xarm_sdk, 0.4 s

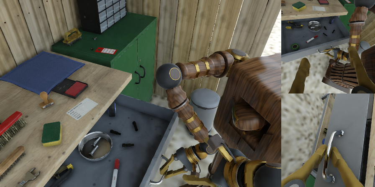R 422 -38 797, 78 -9 -62, 50 -51 70, 8. L 413 105 1092, 15 -74 -66, -79 -49 38, 100. Camera 672 351 1601, -26 -71 -65, -94 35 0
right.set_servo_cartesian([422.4, -38.2, 796.5, 131.6, -20.5, 66.2])
right.set_gripper_position(71)
left.set_servo_cartesian([412.7, 105.1, 1092.2, 150.1, -40.9, -37.4])
left.set_gripper_position(850)

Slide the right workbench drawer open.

right.set_servo_cartesian([420.9, -34.1, 799.2, 131.6, -21.0, 66.6])
right.set_gripper_position(8)
left.set_servo_cartesian([412.2, 105.7, 1092.3, 150.1, -41.0, -37.4])
